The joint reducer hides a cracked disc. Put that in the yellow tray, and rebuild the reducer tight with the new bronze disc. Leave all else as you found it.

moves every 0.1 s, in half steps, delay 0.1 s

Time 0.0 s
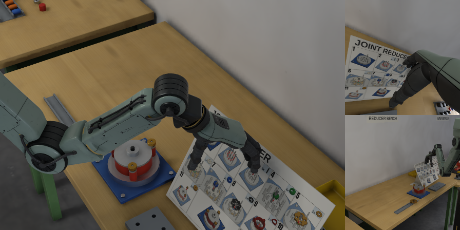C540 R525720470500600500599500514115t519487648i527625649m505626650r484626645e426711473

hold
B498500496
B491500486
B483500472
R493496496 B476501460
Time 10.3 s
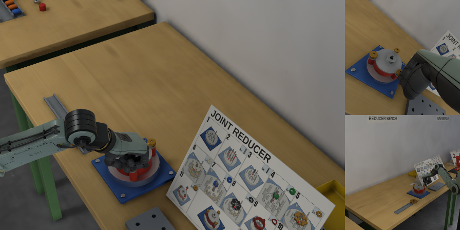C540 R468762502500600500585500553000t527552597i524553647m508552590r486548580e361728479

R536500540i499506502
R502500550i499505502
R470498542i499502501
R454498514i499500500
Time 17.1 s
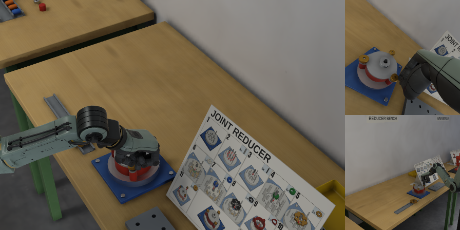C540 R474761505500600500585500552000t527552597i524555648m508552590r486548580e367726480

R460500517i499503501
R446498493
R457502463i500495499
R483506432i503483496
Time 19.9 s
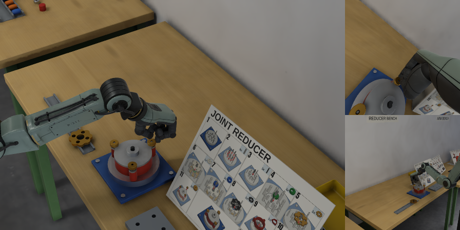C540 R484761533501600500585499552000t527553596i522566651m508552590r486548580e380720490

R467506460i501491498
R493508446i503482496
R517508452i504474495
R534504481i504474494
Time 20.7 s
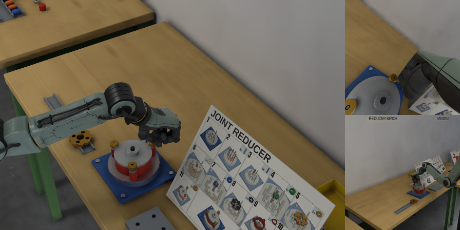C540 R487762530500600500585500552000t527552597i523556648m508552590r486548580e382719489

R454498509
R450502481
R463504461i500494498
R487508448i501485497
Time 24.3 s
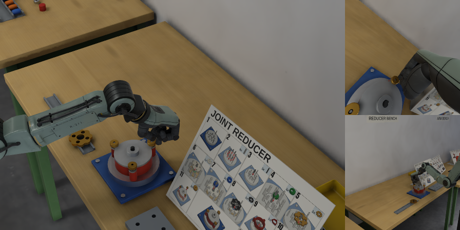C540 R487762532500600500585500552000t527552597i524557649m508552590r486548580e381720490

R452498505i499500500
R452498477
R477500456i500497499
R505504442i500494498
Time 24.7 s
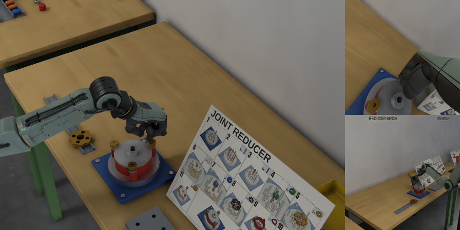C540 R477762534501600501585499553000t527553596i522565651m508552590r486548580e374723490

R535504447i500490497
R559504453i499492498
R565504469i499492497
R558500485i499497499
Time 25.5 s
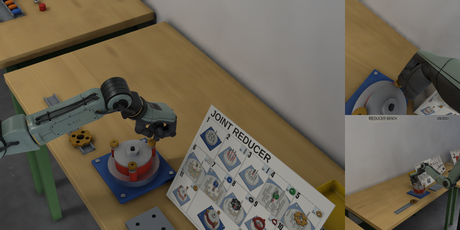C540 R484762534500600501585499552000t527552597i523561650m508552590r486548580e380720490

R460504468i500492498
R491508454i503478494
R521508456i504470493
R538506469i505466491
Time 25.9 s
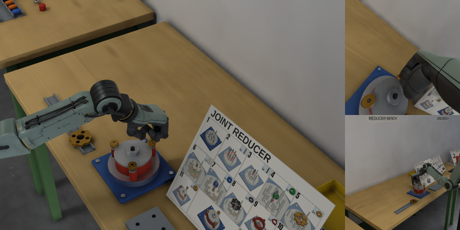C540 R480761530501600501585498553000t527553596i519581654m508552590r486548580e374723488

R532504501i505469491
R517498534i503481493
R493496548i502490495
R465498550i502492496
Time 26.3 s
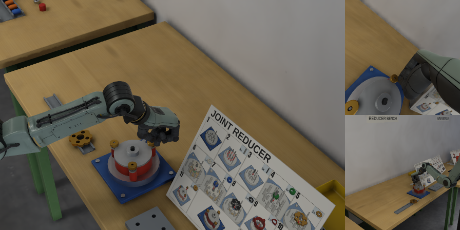C540 R487761530500600500586500552000t527552597i524554648m508552590r486548580e381720489

R446506517i501491496
R444508479i501491496
R475500454i499499500
R507500446i499503501
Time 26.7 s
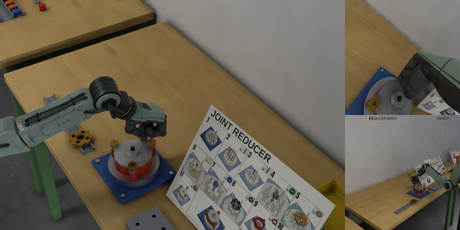C540 R477762533501600500585499552000t527552597i525549645m508552590r486548580e374723490

R535502467i499504502
R548502493i499505502
R542498521i499503501
R523498542i499506502
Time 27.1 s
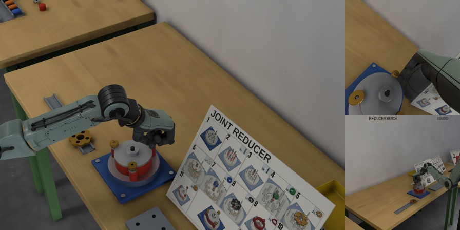C540 R485762527500600500585500552000t527552597i524553647m508552590r486548580e378721488

R493500548i499504501
R465500542i500501500
R450500511i500499500
R452500479
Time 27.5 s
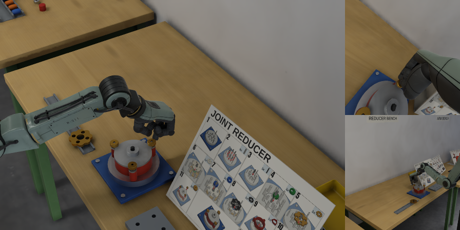C540 R482762535500600500585500552000t527553596i523560649m508552590r486548580e379720491

R477500456i501496499
R503504444i501490497
R529506446i501484496
R551506453
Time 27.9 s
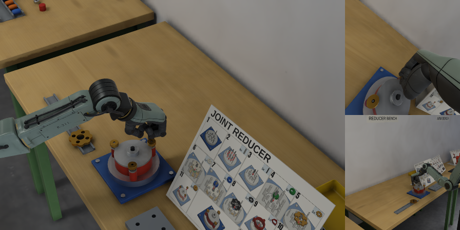C540 R478761533501600502584499554000t527553596i524574653m508552590r486548580e374723488

R553504473i499481495
R532502505i501479494
R493498540i501490496
R463498548i499500500
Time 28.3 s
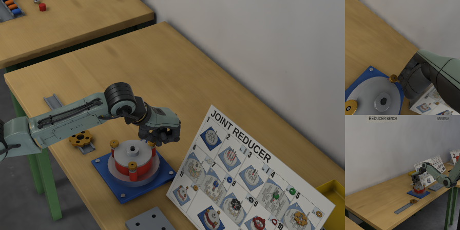C540 R487762530499600501585500552000t527553597i524554648m508552590r486548580e382720489

R448500525i500501500
R446502487
R475500454i501496499
R505500444
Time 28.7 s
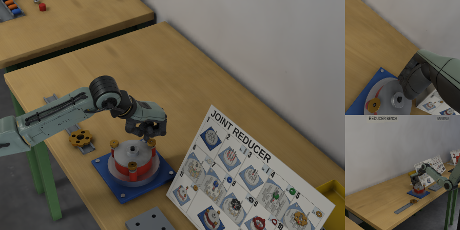C540 R477761533500600500585500552000t527552597i524556648m508552590r486548580e374723490

R537502461i499501500
R552502489i499501500
R548498519i499503501
R527498544i499503501
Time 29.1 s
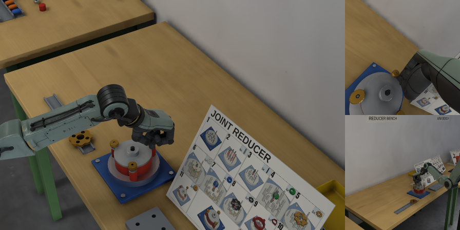C540 R485761527500600500585500552000t527551597i524555648m508552590r486548580e378721488

R493498548i499503501
R465498540i499503501
R450500509
R450500479
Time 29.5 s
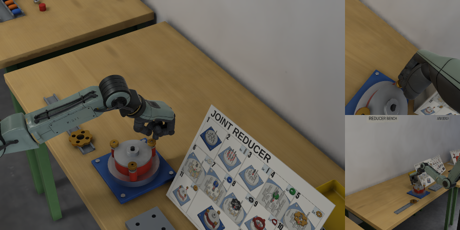C540 R482761535500600500585500552000t527553597i523560650m508552590r486548580e379720491

R477500456
R501506444i501491498
R527506446i501484496
R545506451i501480495
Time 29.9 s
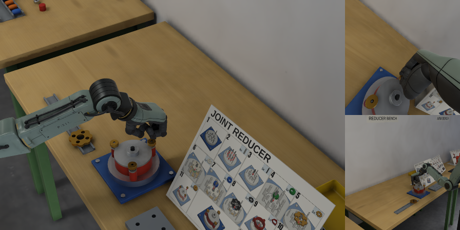C540 R479761532501600502584499554000t527553596i522579654m508552590r486548580e374723488

R535504461i502475494
Ri502484495
R498498508i501495498
R496500514i500501500
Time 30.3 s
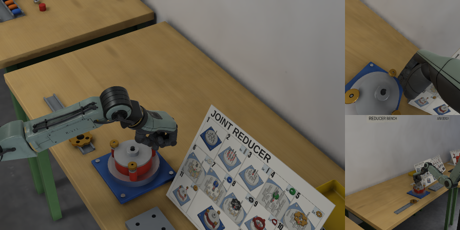C540 R485761524500600501585500552000t527553596i524555648m508552590r486548580e379721487

R500500506i500502501
R504500500
R512502518i500501501
R513506542i499502501
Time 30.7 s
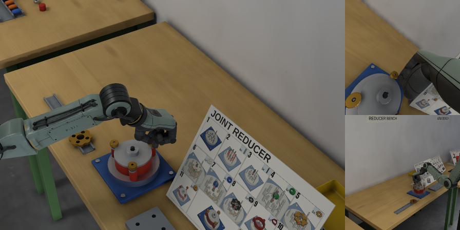C540 R485762527500600500585500552000t527553596i524555648m508552590r486548580e379721488

R493502550i499503501
R465502540
R454500505
R454500475
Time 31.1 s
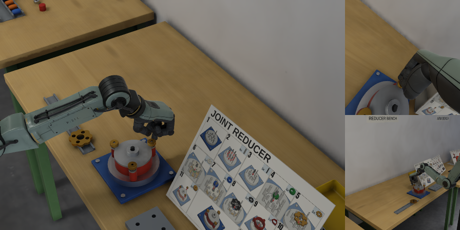C540 R482762536500600500585500552000t527553596i523558649m508552590r486548580e379721491

R477500454
R507500446
R537500451
R561502455i499495498
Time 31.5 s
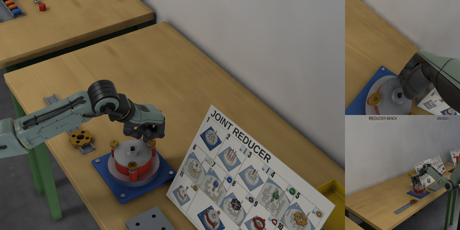C540 R477762533500600502584499554000t527553596i524562650m508552590r486548580e373723488

R567500473i499498499
R560496489i499501500
R540494499i498507503
R514492504i497511504
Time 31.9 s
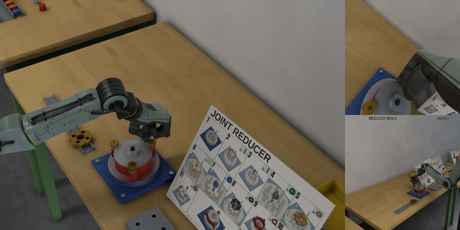C540 R481763535498600501584502554000t526550597i526545644m508552590r486548580e379721490

R492492494i497512505
R478494476i496513505
R487498454i496511503
R507500442498500500500
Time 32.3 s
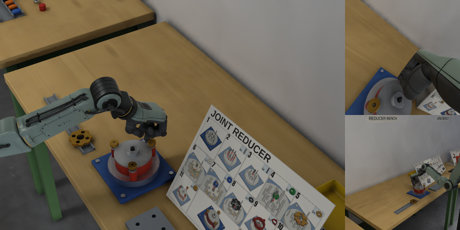C540 R477762534500600501585499553000t527552597i523560650m508552590r486548580e374723489

R537502445
R563502451
R569502469i497503501
R562498485496508496500i497506502
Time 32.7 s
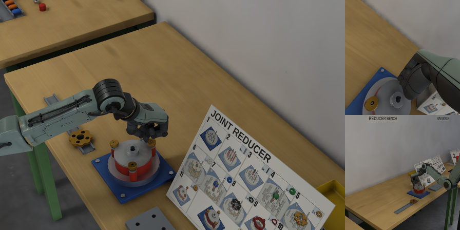C540 R479762534498600502583501556000t527552597i524554648m508552590r486548580e377722489

R536496493i497510503
R508494498i495515506
R484494488i495518507
R472494472i494520507
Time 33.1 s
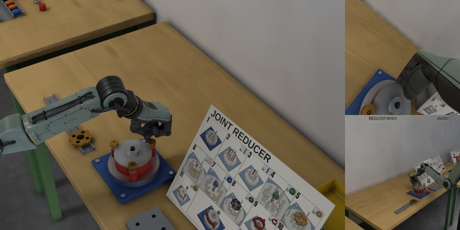C540 R481762535499600500585501552000t527552597i525547644m508552590r486548580e378721491

R485498456i495516505
R509504444i496510503
R541506445i496507501
R565506451
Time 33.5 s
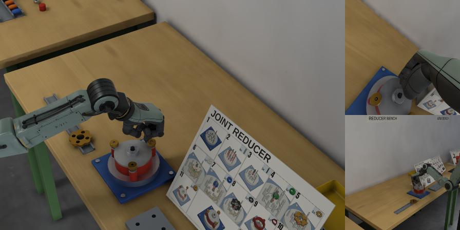C540 R476761533499600502584500554000t527553596i523564651m508552590r486548580e373723488

R571504471i496506501
R562500487i495511503
R538496495i495514504
R510494498i495516506
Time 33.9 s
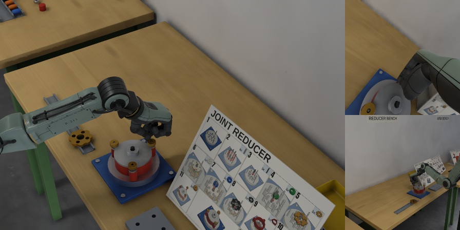C540 R481763536497600501584502554000t527551597i525546644m508552590r486548580e380720490

R484492488i493521507
R472494474i493522507
R487500456i493519504
R511502444i494513502
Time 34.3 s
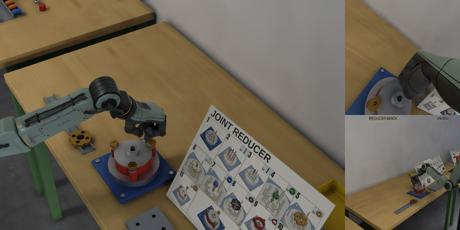C540 R477761534500600501585499553000t527552597i522563651m508552590r486548580e374723489

R541504445i495510501
R567504451i496505500
R571504469i495507501
R562502485i494511502
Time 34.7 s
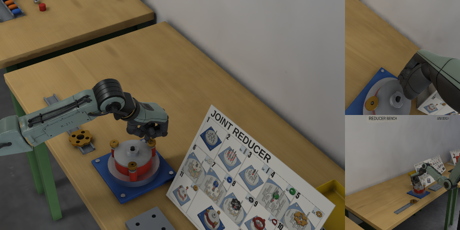C540 R479762534497600503583501555000t527552597i524555648m508552590r486548580e377722489

R536498493i494516504
R508494498i494518505
R486494488i493519506
R474496474i493519505
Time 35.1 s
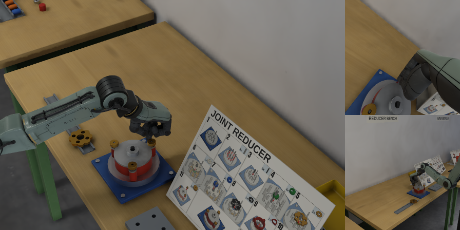C540 R480762535499600501585501552000t527551597i524553647m508552590r486548580e378721491

R487498454i493518504
R511502442i494512502
R543504445i494508501
R567506451i495504500
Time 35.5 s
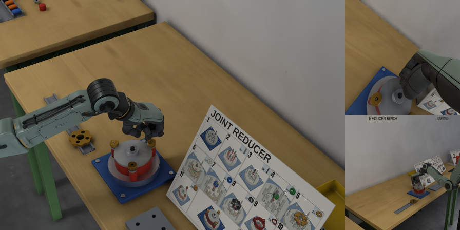C540 R476761533499600502584500555000t527553596i522570652m508552590r486548580e373723488

R571504469i494505500
R562502485i494508501
R536498493i494512503
R506496496
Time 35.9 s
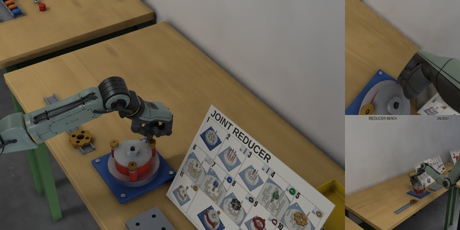C540 R482762536497600501584502554000t527552597i524550646m508552590r486548580e380720490

R484494486
R472496472i493516504
R485500456i494512502
R509502442
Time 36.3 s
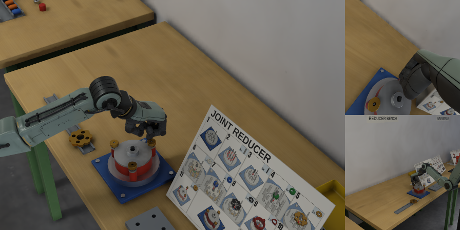C540 R477761534500600501585499553000t527553596i521569652m508552590r486548580e374723489

R539504445i496499499
R561504447i497497499
R557502443i496499499
R543500439i496502500
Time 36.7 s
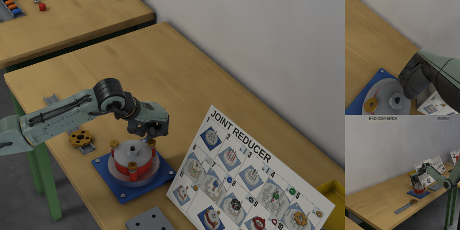C540 R479761535498600503583500556000t527553596i523560650m508552590r486548580e377722489

R537500435
Ri496505501
R538500433i496505501
R551500439494508496500
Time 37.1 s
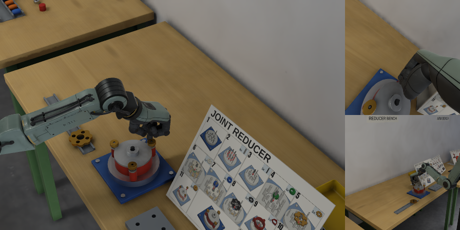C540 R480761535498600503583500555000t527553596i523558649m508552590r486548580e378721489

R561498445
R541496457492508494500i495508502
R511496464i495510503
R462504489500500500500i498500500
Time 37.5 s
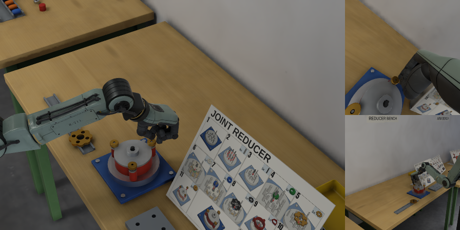C540 R486761529499600500586501551000t527553597i522561650m508552590r486548580e381720489

R450496499i500497499
R468500490498498498500i500497499
R498504474
R526504474i502489497
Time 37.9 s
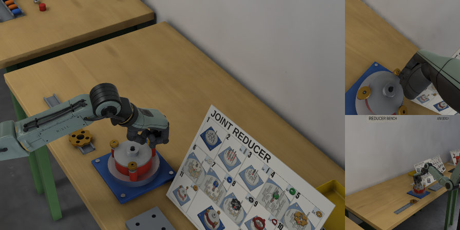C540 R480761525501600500586499551000t527553596i522564651m508552590r486548580e374723487

R548498481500498502500i501495498
R534498491i500498499
R512500498
R500500500i500502501
